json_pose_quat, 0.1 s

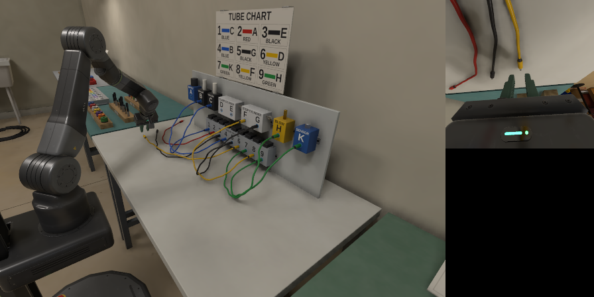R 492 418 915, 2 57 -82, -100 4 0, 22. Base. Camera 106 -821 1422, 53 72 -45, 81 -59 1
{"arm": {"position": [0.492, 0.418, 0.915], "rotation": [0.215, -0.663, 0.687, 0.207], "gripper": 0.022}, "base": [0.000, 0.000, 0.000]}

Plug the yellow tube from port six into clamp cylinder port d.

{"arm": {"position": [0.492, 0.418, 0.909], "rotation": [0.215, -0.662, 0.688, 0.206]}}
